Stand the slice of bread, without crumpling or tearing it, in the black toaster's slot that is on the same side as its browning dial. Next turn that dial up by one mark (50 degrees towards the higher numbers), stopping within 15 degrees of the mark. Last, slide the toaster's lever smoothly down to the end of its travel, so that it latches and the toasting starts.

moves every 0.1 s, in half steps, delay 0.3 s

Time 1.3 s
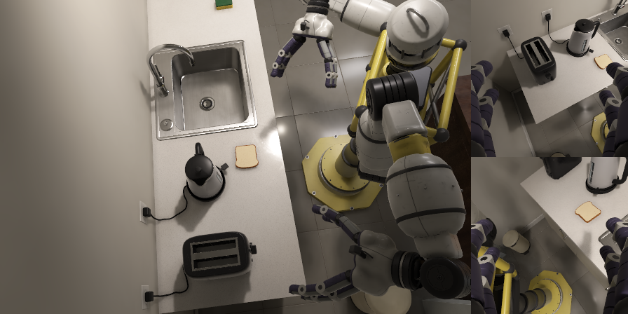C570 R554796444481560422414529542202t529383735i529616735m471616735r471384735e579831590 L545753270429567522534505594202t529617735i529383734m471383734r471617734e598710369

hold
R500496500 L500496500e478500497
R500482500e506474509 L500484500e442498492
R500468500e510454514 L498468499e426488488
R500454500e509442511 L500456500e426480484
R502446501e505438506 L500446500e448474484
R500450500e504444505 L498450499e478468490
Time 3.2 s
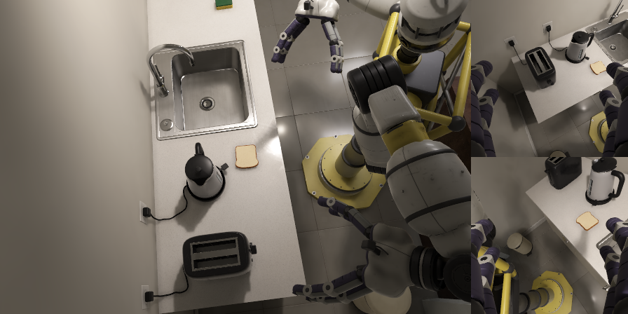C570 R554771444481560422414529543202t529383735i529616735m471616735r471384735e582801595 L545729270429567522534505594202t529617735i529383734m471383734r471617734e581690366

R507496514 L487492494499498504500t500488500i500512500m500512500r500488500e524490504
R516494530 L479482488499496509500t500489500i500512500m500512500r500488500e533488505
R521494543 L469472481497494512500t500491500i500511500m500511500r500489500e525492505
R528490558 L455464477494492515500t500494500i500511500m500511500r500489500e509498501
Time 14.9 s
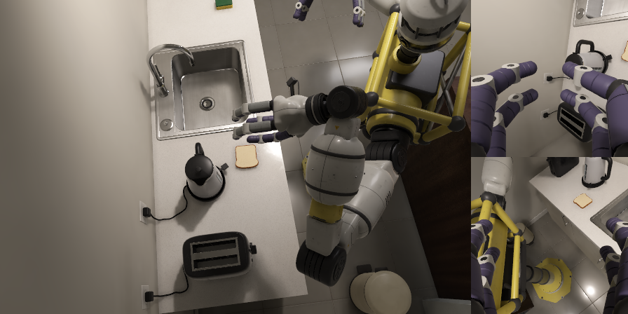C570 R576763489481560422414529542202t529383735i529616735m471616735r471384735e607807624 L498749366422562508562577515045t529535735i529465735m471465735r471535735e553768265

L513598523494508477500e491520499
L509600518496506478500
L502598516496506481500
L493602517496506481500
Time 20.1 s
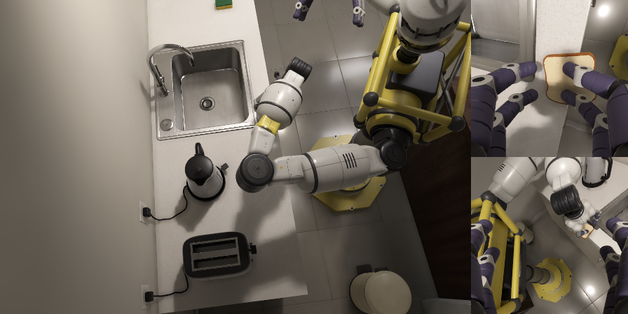C570 R576763489482560422414529543202t529383735i529616735m471616735r471384735e607807624 L521870442467594491592534519045t529535734i529465735m471465735r471536734e503785341

L552488506497506529500e521412587
L560494507495508533500e533390612
L563494507495508533500e541400632
L560498504491506530500e539438642
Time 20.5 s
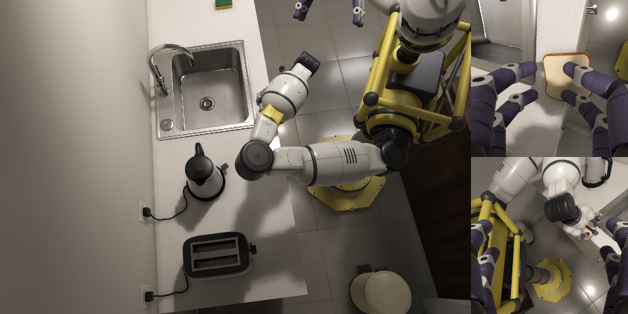C570 R576763489482560422414529542202t529383735i529616735m471616735r471384735e607807624 L526866447455589492587546517045t529536735i529465735m471465735r471536734e505772356

L554506506492506526500e539474642
L540530505495504521500e545472630
L524552504497502515500e557462616
L503558499496500509500e550466587
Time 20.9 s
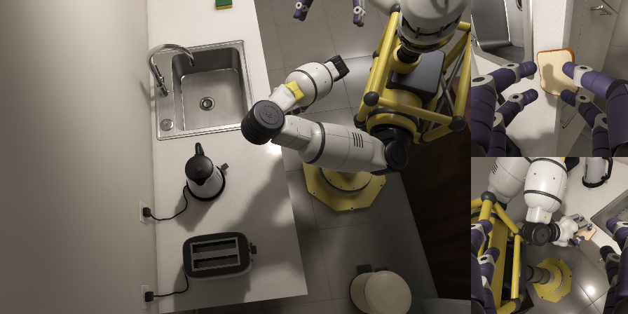C570 R576763489482560422414529542202t529383735i529616735m471616735r471384735e607807624 L538865448433574491573567511045t529535735i529465735m471465735r471535734e514756387

L488554497498500503500e526490547
L471534497498500499500
L458512493
L458500493
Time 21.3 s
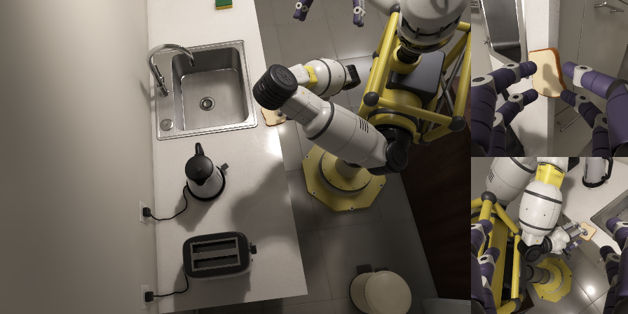C570 R576763489482560422414529542202t529383735i529616735m471616735r471384735e607807624 L541875448423563491563577508045t529535735i529465735m471465735r471535734e524751410

L472500495
L487500498
hold
hold
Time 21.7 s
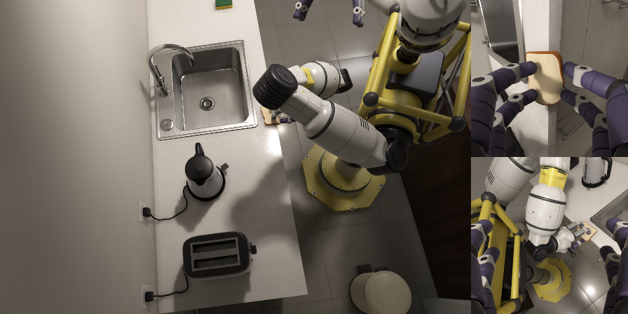C570 R576763489481560422414529543202t529383735i529616735m471616735r471384735e607807624 L533878447423564490563577508045t529535735i529465735m471465735r471535734e522751404

L509500501
L518500502
L527500504
L533500505
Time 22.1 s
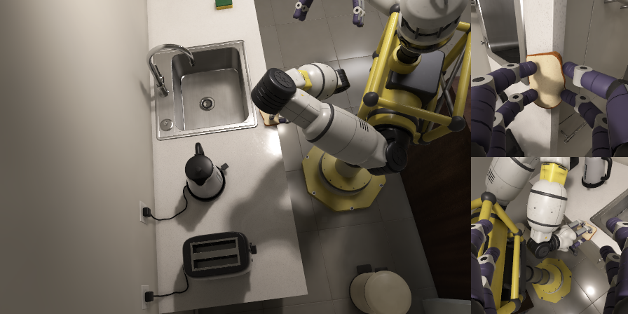C570 R576763489481560422414529543202t529383735i529616735m471616735r471384735e607807624 L532878447424564490564577508045t529535735i529465735m471465735r471535734e521751401

L534500504
L533500505
L528502505e513500531
L522502503
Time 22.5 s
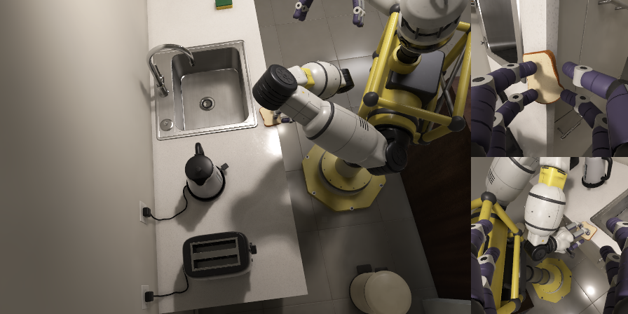C570 R576763489481560422414529542202t529383735i529616735m471616735r471384735e607807624 L538878448424564491564577508045t529535735i529465735m471465735r471535734e523752408

hold
L503500499
hold
hold
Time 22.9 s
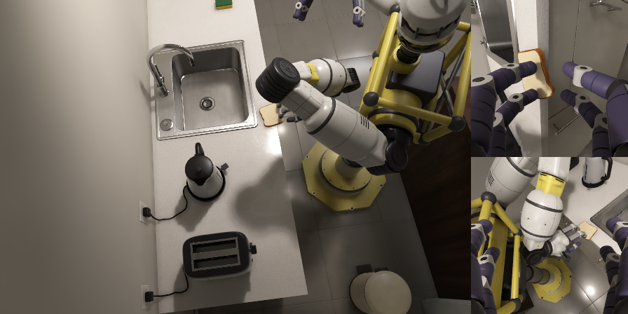C570 R576763489482560422414529542202t529383735i529616735m471616735r471384735e607807624 L543878449424564491563577508045t529535735i529465735m471465735r471535734e525752413

L499502502t500506500i500494500m500494500r500506500
L497504501t500514500i500486500m500486500r500514500
L497506501t500513500
L497506501
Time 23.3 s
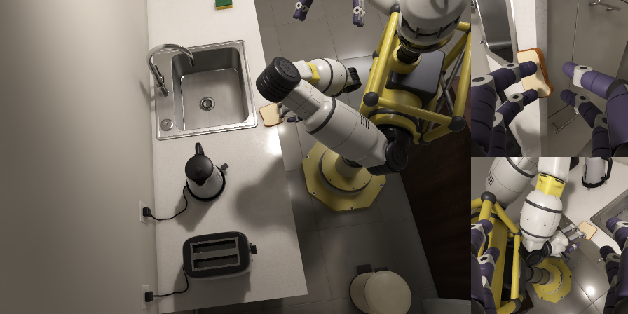C570 R576763489481560422414529543202t529383735i529616735m471616735r471384735e607807624 L544878449424564490564577508045t529535735i529465735m471465735r471535734e525752413

hold
L498504499
L498506499
L497506501
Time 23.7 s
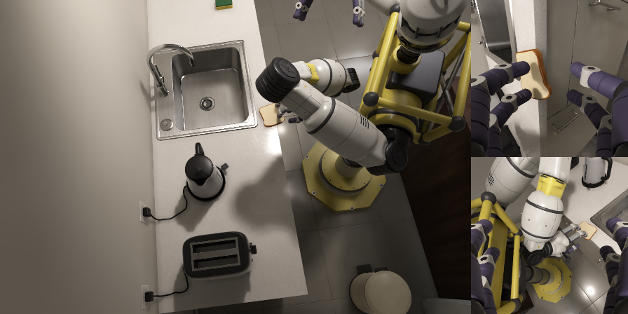C570 R576763489481560422414529543202t529383735i529616735m471616735r471384735e607807624 L543879449424564490564577508073t529549735i529451735m471451735r471549735e525753413

L490502500
L484500499
L475500498
L467500495
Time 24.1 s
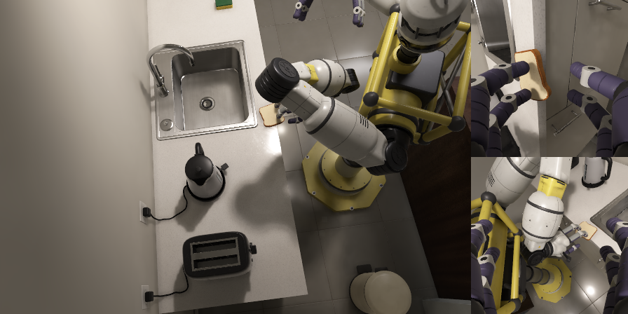C570 R576763489481560422414529543202t529383735i529616735m471616735r471384735e607807624 L542880449424564490564577508073t529549735i529451735m471451735r471549735e524754413

L463498494
L465498495503500499500
L473498496
L481500496
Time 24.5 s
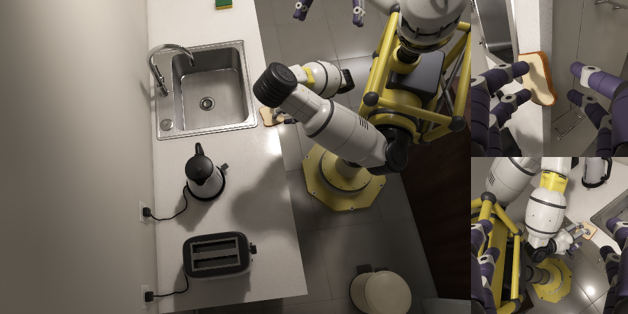C570 R576763489481560422414529543202t529383735i529616735m471616735r471384735e607807624 L536880448424564490564577508073t529549735i529451735m471451735r471549735e522753408

hold
L497498501
L500498500
hold
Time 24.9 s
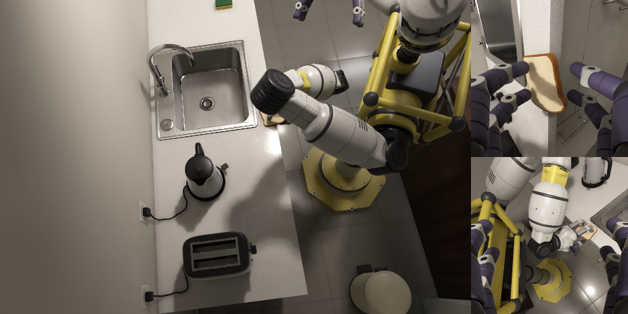C570 R576763489481560422414529543202t529383735i529616735m471616735r471384735e607807624 L531880447424565491564576508073t529549735i529451735m471451735r471549735e520753401

Lt500494500i500506500m500506500r500494500
Lt500488500i500512500m500512500r500488500
L500498500t500488500i500512500m500512500r500488500
L500496500t500497499i500505499m500505499r500495499
L500496500t500489497i500516496m500516496r500484496
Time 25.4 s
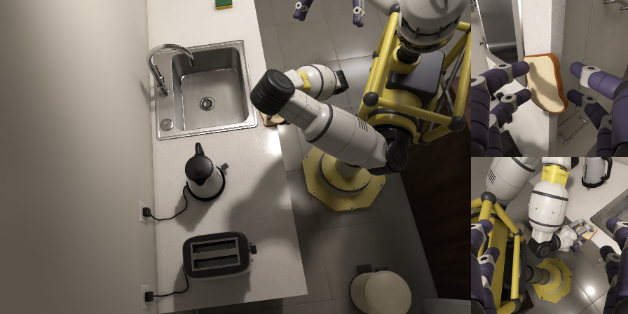C570 R576763489481560422414529543202t529383735i529616735m471616735r471384735e607807624 L531880447424565491564576508066t529546735i529454735m471454735r471546735e520752401

L502496501499498502500t500495499i500506499m500506499r500495499
L500496500t500489497i500514496m500514496r500486496
L500496500t500504502i500494502m500494502r500506502e505494503
Le504492501
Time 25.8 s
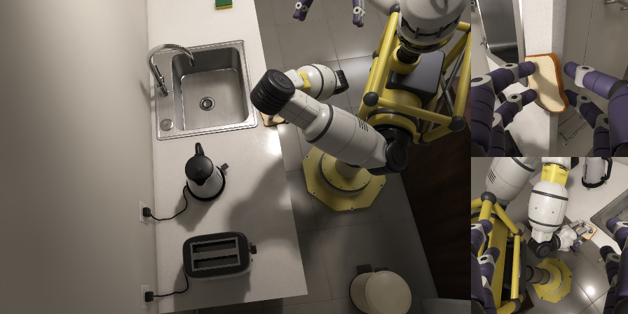C570 R576763489481560422414529543202t529383735i529616735m471616735r471384735e607807624 L531879447424564491564576508039t529533733i529469733m471469733r471531732e520752401

L503498499
L502496501
hold
hold
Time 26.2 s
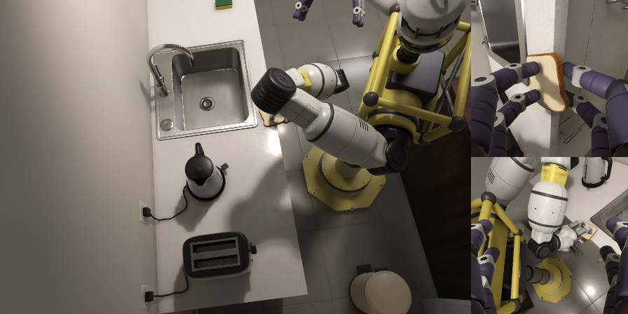C570 R576763489481560422414529542202t529383735i529616735m471616735r471384735e607807624 L531878447424564490563577509040t529533734i529468734m471468734r471532733e521751401

hold
hold
L498496499498502499500t500488500i500511500m500511500r500489500
L498490499
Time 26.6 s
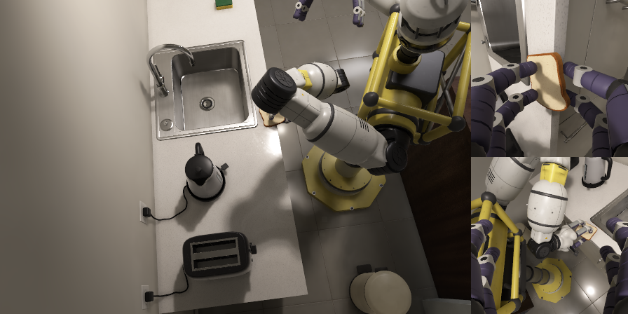C570 R576763489481560422414529543202t529383735i529616735m471616735r471384735e607807624 L531878447424564490563577509044t529535735i529465734m471465734r471535734e521751401

L500488500t500487500i500512500m500512500r500489500
L503490499t500494500i500511500m500511500r500489500
L504492501t500495500i500505500m500505500r500496500
L504492501t500500499i500505500m500505500r500495500
L504492501t500497499i500503499m500503499r500497499
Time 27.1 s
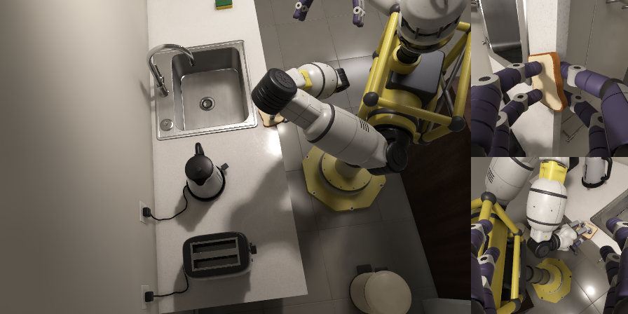C570 R576763489481560422414529542202t529383735i529616735m471616735r471384735e607807624 L531876447424564490564577507019t529522735i529477735m471477735r471524734e521749399

L504490501t500497499
L502488501
L500486500
L498486499
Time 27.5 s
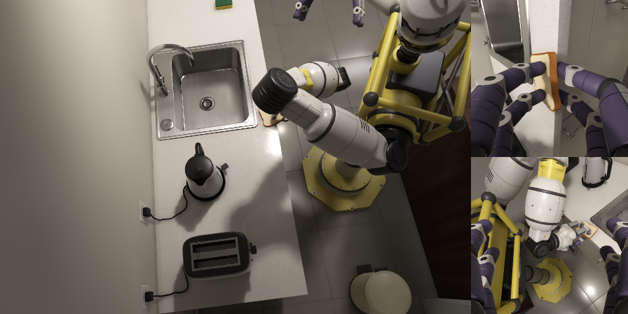C570 R576763489481560422414529542202t529383735i529616735m471616735r471384735e607807624 L532875447424564490564577508012t529520734i529482735m471482735r471519734e522748399

L498486499t500499500
L497482501
L497476501
L493462500t500499500r500498500e511470473
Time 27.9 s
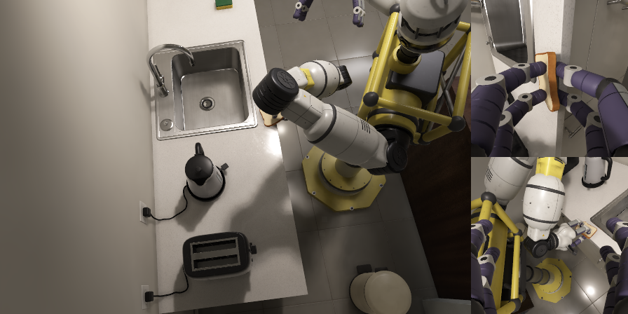C570 R576763489481560422414529542202t529383735i529616735m471616735r471384735e607807624 L532872447424564490564577507008t529517734i529483734m471483734r471518734e522746397

L489448498502498501500
L479434485506492499500m500502500
L466428472511486498500i500502499
L456426455518478498500
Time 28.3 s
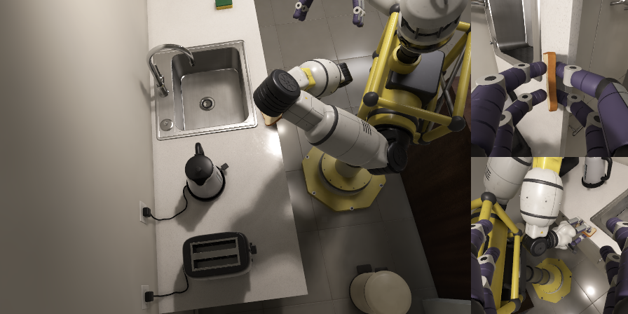C570 R576763489481560422414529542202t529383735i529616735m471616735r471384735e607807624 L531864447424564490564577508008t529516734i529483734m471483734r471518734e524740390

L452424443520474499500t500498499e504474362
L453424437520474499500m500501499e514478359
L457426432520472499500t500499500e519486363
L460430427520472499500e524496366
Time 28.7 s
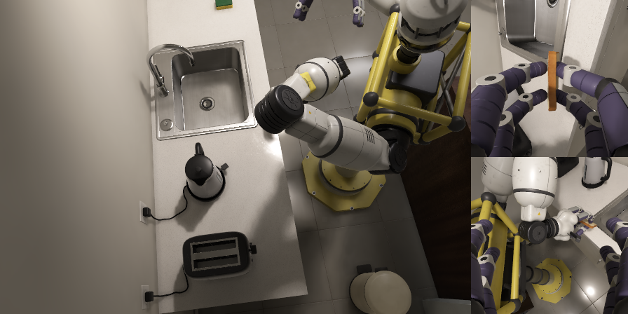C570 R576763489481559422414529543202t529383735i529616735m471616735r471384735e607807624 L523849440427568488564573524007t529516734i529483734m471484734r471517734e524734363

L462432424519474501500e529502369
L466434419517474500500i500502500e533508373
L469436418517474500500e536516379
L468436415516474501500m500501500e538524383
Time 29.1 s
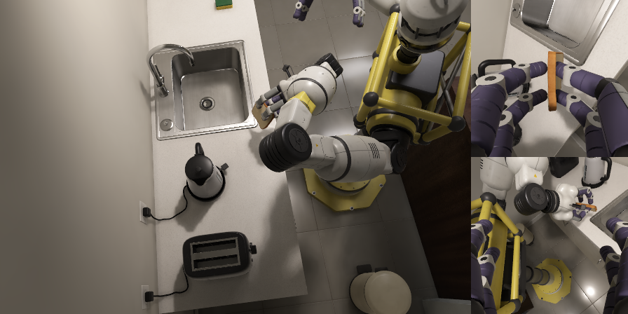C570 R576763489481559422414529543202t529383735i529616735m471616735r471384735e607807624 L514833424432572486559565547007t529516734i529484734m471484734r471517734e529734329

L469438411516474501500t500499500e543530387
L471444410516476498500e545534395
L471446408516476498500r500498499e547540399
L471450408514476500500
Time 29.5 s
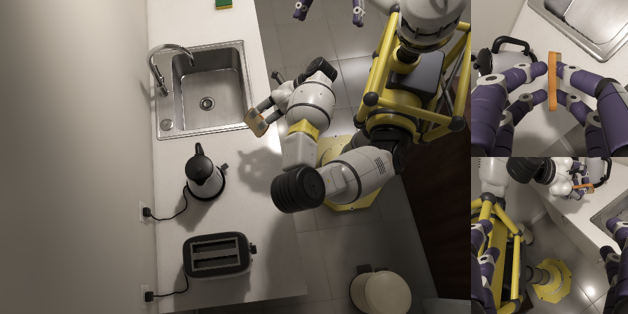C570 R576763489481559422414529543202t529383735i529616735m471616735r471384735e607807624 L508819406436576486551555566006t529516734i529484734m471484734r471517734e538740301

L472452406513476499500r500499500
L472454403512476501500i500501500
L472460403512476501500e539554432
L471464400512478501500e541556436
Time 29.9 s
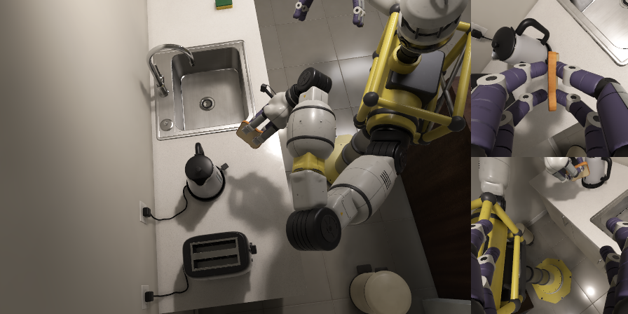C570 R576763489481559422414529543202t529383735i529616735m471616735r471384735e607807624 L503809388440579486542545579006t529515734i529484734m471484734r471517734e546749282

L471466400512478501500m500500501e538558444
L469470399512478501500e537560450
L470476395511478498500e534562453
L467480395510478500500e531556461
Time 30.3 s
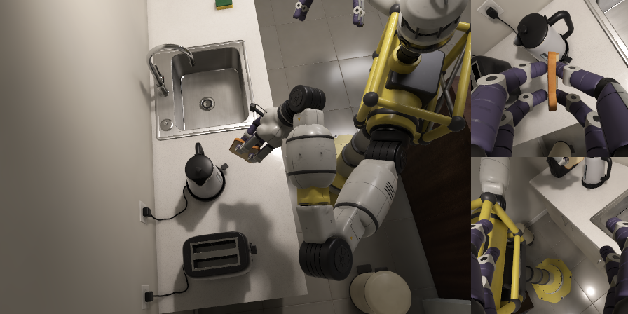C570 R576763489481559422414529543202t529383735i529616735m471616735r471384735e607807624 L496799364445582488528532590006t529515734i529484734m471484734r471517734e558767262

L466484397510480500500m500501499
L468490398510480500500
L466494394509480501500
L464500396507482500500
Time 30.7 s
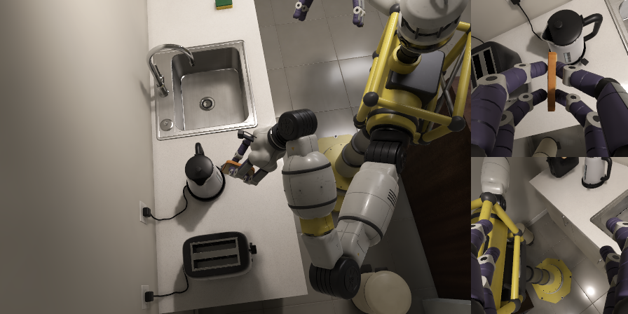C570 R576763489481560422414529543202t529383735i529616735m471616735r471384735e607807624 L491794344448585490517522596006t529515734i529484734m471484735r471517734e564779254

L463504395507482500500
L459510397506482502500
L459516397506482502500
L460522403504486501500
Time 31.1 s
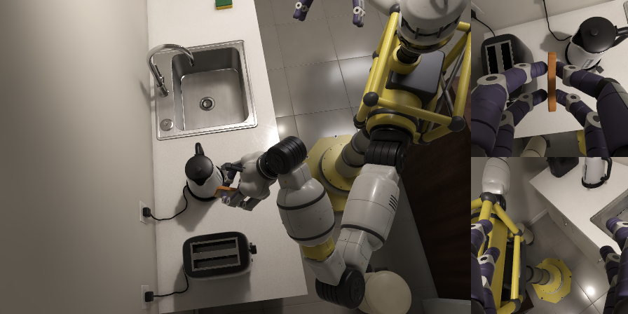C570 R576763489481560422414529543202t529383735i529616735m471616735r471384735e607807624 L483793319452587493504510599006t529515734i529484734m471484734r471517734e572795247

L458524406504488501500
L461524418503488502500
L469522433501490503500
L478516454498494503500
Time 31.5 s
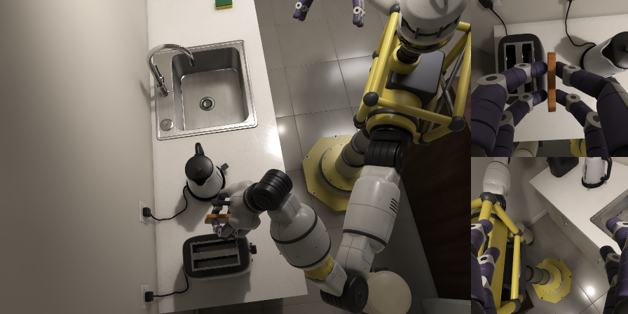C570 R576763489481560422414529543202t529383735i529616735m471616735r471384735e607807624 L474797297454589495494503600006t529515734i529484734m471484734r471517734e577805244

L486508474498496503500
L492502490
L497500498
hold
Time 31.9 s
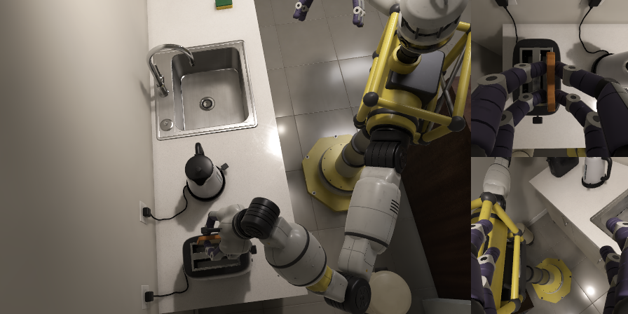C570 R576763489481560422414529543202t529383735i529616735m471616735r471384735e607807624 L469801285454589496489499599006t529515734i529484734m471484734r471517734e579808243

L500500500497498501500
L500500500
hold
hold
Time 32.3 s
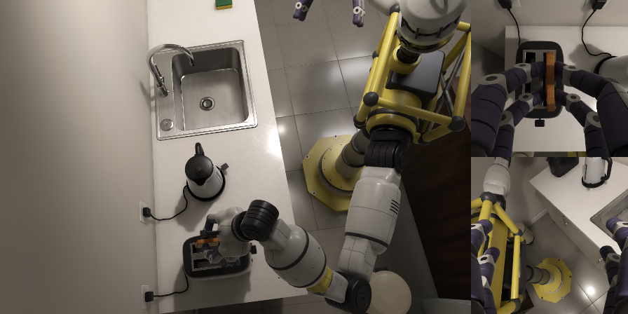C570 R576763489481560422414529543202t529383735i529616735m471616735r471384735e607807624 L468802283453588494488500599006t529515734i529484734m471484734r471517734e579809242

hold
hold
hold
hold
